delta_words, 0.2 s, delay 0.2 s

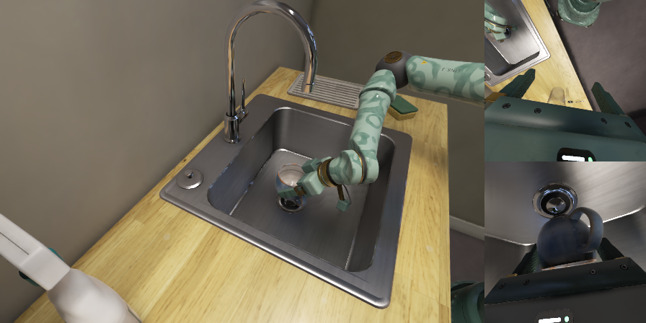R 144 561 489, -52 74 42, -64 -1 -77, 94. L 318 110 90, 0 100 0, 38 0 -92, 110. Camera 649, 0 70 72, 100 0 0

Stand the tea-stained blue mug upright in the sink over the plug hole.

R right 3 down 12 away 1 tipaway 0 close 10 L right 0
